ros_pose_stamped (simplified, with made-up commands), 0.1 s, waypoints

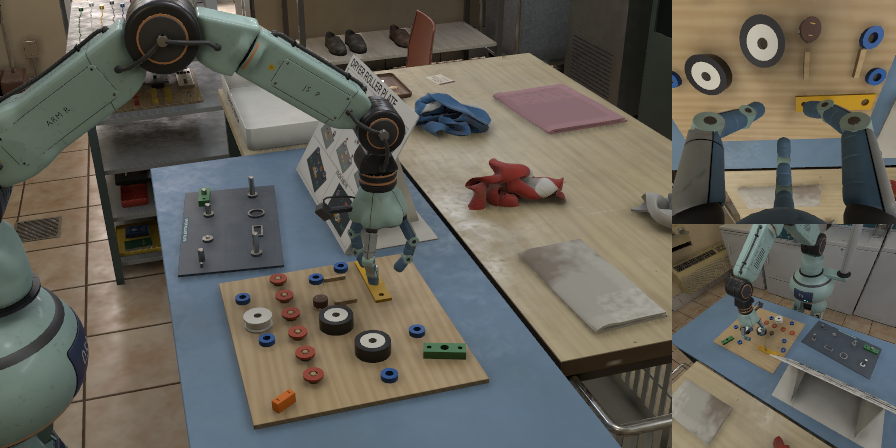R 603 -42 955, -1 0 -100, 54 84 -1, 51, tips 0 -33 147, 30 16 147, -29 16 147. Base. Camera 260 -1212 1685, 20 86 -47, 97 -25 -4
pose: {position: {x: 0.6033, y: -0.0417, z: 0.9551}, orientation: {x: -0.281, y: -0.960, z: 0.002, w: 0.005}}
gripper: {position: 0.0511}
thumb: {thumb_x: 0.0000, thumb_y: -0.0335, thumb_z: 0.1468}
index: {index_x: 0.0295, index_y: 0.0162, index_z: 0.1471}
middle: {middle_x: -0.0291, middle_y: 0.0165, middle_z: 0.1466}
base: {forward: 0.0000, left: 0.0000, turn_left: 0.000}

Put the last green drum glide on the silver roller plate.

pose: {position: {x: 0.6588, y: -0.1683, z: 0.9342}, orientation: {x: -0.179, y: -0.984, z: -0.003, w: -0.002}}
thumb: {thumb_x: 0.0000, thumb_y: -0.0336, thumb_z: 0.1468}
index: {index_x: 0.0288, index_y: 0.0160, index_z: 0.1471}
middle: {middle_x: -0.0287, middle_y: 0.0162, middle_z: 0.1471}
base: {forward: -0.0001, left: 0.0000, turn_left: 0.000}
